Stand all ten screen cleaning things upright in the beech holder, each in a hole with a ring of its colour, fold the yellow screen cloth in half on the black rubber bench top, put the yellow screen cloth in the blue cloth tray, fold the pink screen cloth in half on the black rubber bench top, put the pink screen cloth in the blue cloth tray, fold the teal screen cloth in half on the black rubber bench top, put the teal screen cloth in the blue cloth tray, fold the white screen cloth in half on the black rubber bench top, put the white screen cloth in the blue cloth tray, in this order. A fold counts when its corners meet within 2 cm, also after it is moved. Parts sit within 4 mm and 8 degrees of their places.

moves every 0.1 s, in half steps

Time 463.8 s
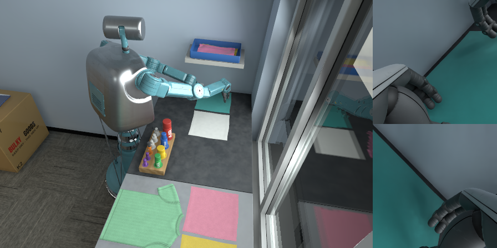C543 R572792632513599497532499595034t515522624i521571625m504571625e510726563 L526792641514599497455504411034t515478624i521428626m504429625e440728640

R500510500 L499512498
hold
R500502500 L500502500
hold
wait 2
R500502500 L500502500
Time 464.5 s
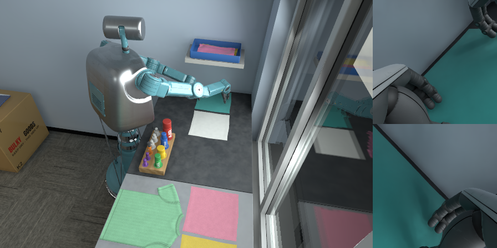C543 R572793632514599497532498595034t515522624i521571625m504571625e509726564 L526793641514599497455504411034t515478624i521428626m504429625e440728640

R500506500 L500506500
R500508500 L500508500
R500510500 L500510500
R502510499 L500512500
R499510498 L501512497497500499500
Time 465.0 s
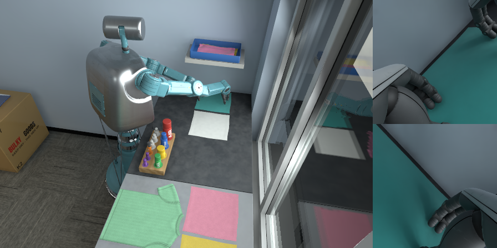C543 R572795632514599497532498595034t515522624i521571625m504571625e509723567 L526795641514599497455504411034t515478624i521428626m504429625e440729638

R497512499
R499510498 L500510500
L500508500
L500506500
R501510497
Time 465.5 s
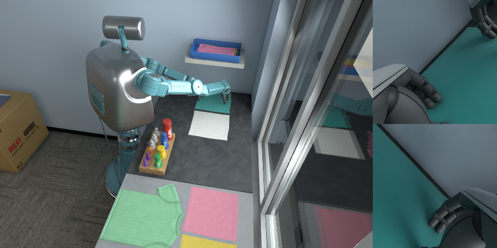C543 R572795632514599497532498595034t514522624i521571625m504571625e509723568 L526795641514599496455503411033t514477624i521428626m504428625e440729639

R501508497t501501501 Lt501502500
hold
Rt502501501 Lt502502501
R501508497
Lt502502501
Rt501500500
hold
Lt502503500
hold
Rt501500499
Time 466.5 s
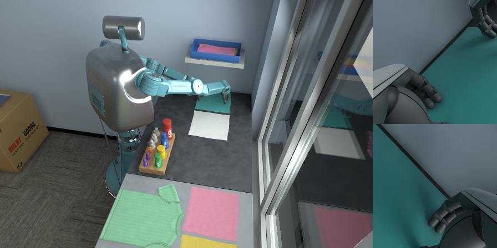C543 R572795632514599497532499595034t515522625i521571625m504571625e509722568 L526795641514599496455503411034t515477624i521428626m504429625e440729639

hold
R500508500499500498500
R500508500498500497500
R499508498497500495500 L500508500498500501500
R499508498497502495500
R499508498497500495500t500503500i500499500m500499500 L500506500t503503501
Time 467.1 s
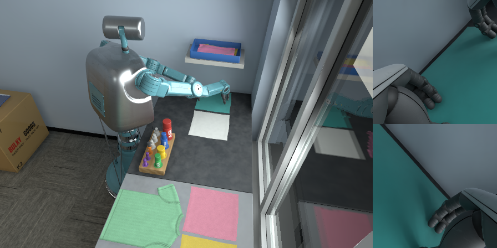C543 R572795632517598496532499595034t515522624i521570625m504571625e509726565 L526795641514599495455502411034t515478624i521428626m504429625e440729639

R499508498497500495500t500505500i500498500m500498500 L500506500498498501500m500499501
hold
Ri500498500 L501506497498500501500
R500510496m500499500 Lt502502501
Rm500499500
Rt500499500
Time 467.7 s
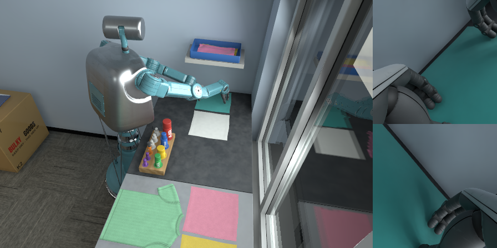C543 R572795633519598495532498595028t515525624i521569625m504568625e508728564 L526795641513599495455501411035t516478625i521428626m504429625e440728639

Ri500499500
Lt500501500m499499501
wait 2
R498510494t500505499i500496499m500498499 L499508498t499493499i500507499m500505500
R499510491t501514497i500490498m500495499 L498508497
R498510489t502523493i499484496m500492497 L497506495i500506500
R498510489t502522492i499483495m500492497 L495508492t500495500i500504500m500501500
R496508490t502516494i499486496m500493498 L495508492t500496500i500504500
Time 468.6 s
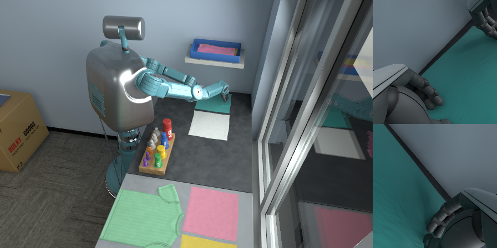C543 R572796632519598495532499595000t517544619i520557622m504561623e509729562 L526795641514599495455502411024t515472624i521435625m504430626e440729639

R500500500500500500500t501508497m500495499 L500500500500500500500i500505500
Ri500492498m500496500 Lt500496500i500505500m500501500
Rt501508497i500490497m500496500 Lt500496500i500505500
Rt501509497i500490497m500496500 Lt500496500i500505500
Rt501510496i500489496m500496499 Lt500496500i500505500
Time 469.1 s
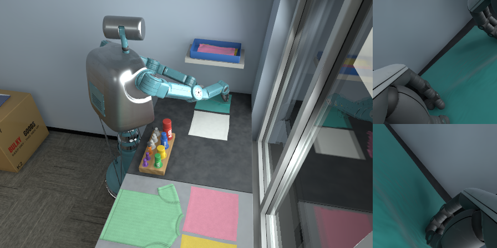C543 R572796632519598495532498595000t516547619i520555623m504554622e509729562 L526795641514599496455502411015t515466624i521443625m504429626e440729639

Rt502511496i500488496 Lt500496500i500505500
Rm500497500 Lt500496500i500506500
Rt499488505i500505502m500505503 Lt500496500i500506500
Rt499493505i500500502m500501503 Lt500496500i500506499
Rm500500503 Lt500496500
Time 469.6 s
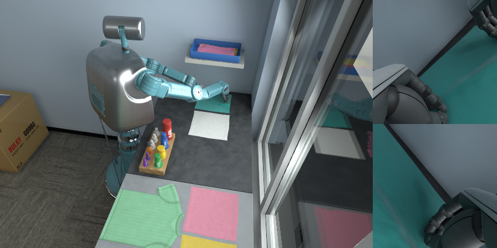C543 R572795632519598495532498595000t515541622i521554624m504555624e509729562 L526795641514599495455502411006t515462625i521450625m504429626e440729639

Rt500500502i500499501 Lt500495500i500503499
Rt500496501i500505501m500504501 Lt500499500i500497500m500511500
R499504498t500490500i500513501m500510500 Lt500510499i501486500m500506499
R499500498t500483500i500517500m500514500 Lt501511499i501481500m500500499
R500492500t500479500i500524500m500512500 L500498500t500516499i499484500m501493499
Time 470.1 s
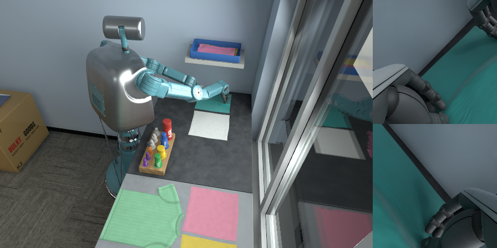C543 R572795632519598495532499595014t515533624i521561625m504562626e509730561 L526795641514599495455502411013t515467625i522440625m504435625e440729639

R500482500t500486500i500521499m500509500 L500496500i499488500
R501474497t500495500i500507500 L501494502
R500472493t500501500i500497501 L501494502i500497500
R497478483499500503500i500493501 L501496502
R495486470498500504500t500502500 L502498503500502500500
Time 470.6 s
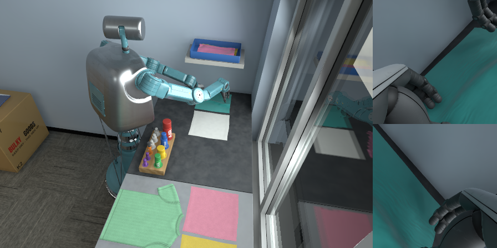C543 R572789630519598495532499595036t515521624i521574625m504571626e510731556 L526793641514599495455502411033t515477624i521429625m505428625e440728640

R494492461496500505500i500497500 L504498507
R495494458496502505500 L503498508500502500500
R492498458496502505500 L503500508
R492498458497500507500 L503500508498502501500
R494498457497500507500 L504500507
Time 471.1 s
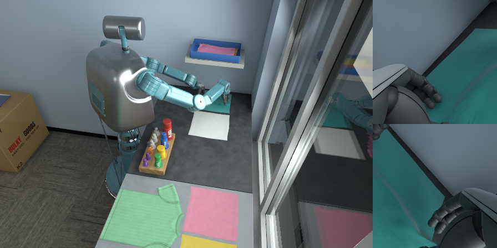C543 R570788619515599491533503594034t515522624i521571625m504571626e512735545 L527793643513599495453501411033t515477624i521429625m505428625e440728640

R494498457 L503500508500502500500
R493502459498500504500 L503500508500502500500
R494506464496500505500 L503500508
R496514472
R497524481
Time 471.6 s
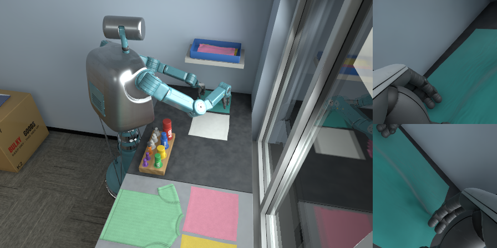C543 R569789610511599489533507594034t515522624i521571625m504571626e512737536 L528793645513599494452501412033t515477624i521429625m505428625e440727641

R497526488
R497522492
R498516494
R501510497
hold
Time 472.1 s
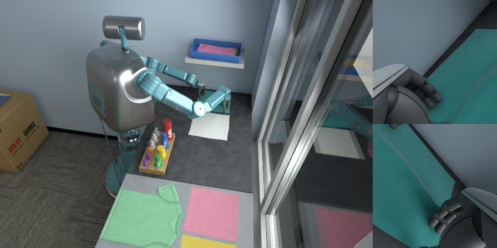C543 R568794607511599489533507594034t515522624i521571625m504571626e511739535 L528793645513599494452501412033t515477624i521429625m505428625e440727641

R500502500
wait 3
R500502500
R500504500
hold
R500504500
hold
